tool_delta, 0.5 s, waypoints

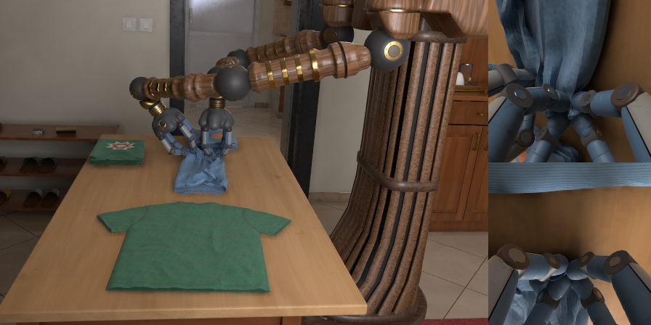R -76 570 1719, 0 100 0, 80 0 -61, 9, tips 0 -16 175, 8 0 172, 1 13 174, -12 0 173. L -169 558 1712, 60 80 7, -52 45 -72, 8, tips 0 16 175, 14 2 174, -1 -12 173, -12 1 173. Base. Camera 584, 2 33 94, 100 -5 0

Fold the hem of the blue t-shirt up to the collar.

R497502484506499499491t500515491i484500488m499478485r521500486 L509494485502497502492t500486492i479498486m501519488r520499487
